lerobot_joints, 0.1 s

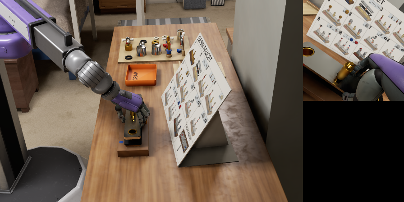R joints 44 81 177 37 -66 -60, 622 -398 72, -1 13 -99, 99 14 1, 48, tips 15 16 122, 21 78 123, 4 79 123, -13 79 119, -28 75 107. Torso joints 708. Camera 832 -1480 824, -11 84 -53, 99 11 -4
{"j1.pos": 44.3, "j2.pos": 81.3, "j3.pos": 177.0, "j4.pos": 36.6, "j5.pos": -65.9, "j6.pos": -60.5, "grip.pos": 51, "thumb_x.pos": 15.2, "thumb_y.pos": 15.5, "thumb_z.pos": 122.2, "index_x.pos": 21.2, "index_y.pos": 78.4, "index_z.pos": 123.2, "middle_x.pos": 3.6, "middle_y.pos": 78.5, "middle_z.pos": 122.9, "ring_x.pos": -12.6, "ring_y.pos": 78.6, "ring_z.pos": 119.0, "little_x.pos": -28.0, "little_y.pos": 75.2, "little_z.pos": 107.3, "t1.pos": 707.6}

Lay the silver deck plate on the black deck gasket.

{"j1.pos": 44.3, "j2.pos": 80.1, "j3.pos": 179.0, "j4.pos": 37.0, "j5.pos": -65.0, "j6.pos": -61.2, "grip.pos": 36, "thumb_x.pos": 17.4, "thumb_y.pos": 50.6, "thumb_z.pos": 110.2, "index_x.pos": 20.1, "index_y.pos": 58.1, "index_z.pos": 120.3, "middle_x.pos": 4.7, "middle_y.pos": 65.4, "middle_z.pos": 120.1, "ring_x.pos": -12.4, "ring_y.pos": 74.1, "ring_z.pos": 119.0, "little_x.pos": -27.9, "little_y.pos": 75.7, "little_z.pos": 107.3, "t1.pos": 707.7}
